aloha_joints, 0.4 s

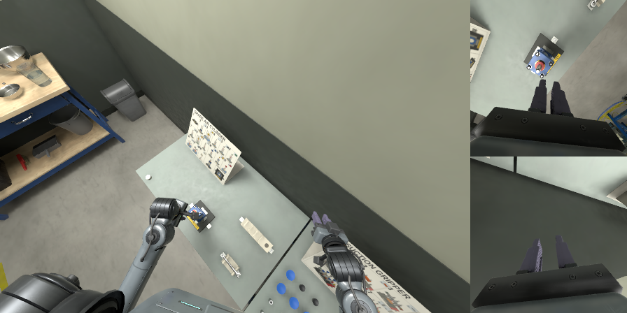R joints -38 12 11 136 -21 -51 26, 363 -300 314, 71 0 -71, 0 100 -1, 30. L joints -35 5 -3 133 17 -98 73, 229 261 238, 0 0 -100, -100 10 0, 14. Torso joints 700. Base. Head 15 64. Camera 220 16 992, 42 11 -90, 26 -97 0
[-0.618, 0.089, -0.058, 2.328, 0.300, -1.709, 1.275, 0.15, -0.671, 0.210, 0.201, 2.377, -0.358, -0.890, 0.462, 0.32, 0.700, 0.000, 0.000, 0.000, 0.262, 1.117]

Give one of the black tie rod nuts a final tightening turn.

[-0.584, 0.131, -0.087, 2.300, 0.441, -1.717, 1.709, 0.15, -0.671, 0.210, 0.201, 2.377, -0.358, -0.890, 0.462, 0.32, 0.700, 0.000, 0.000, 0.000, 0.264, 1.117]
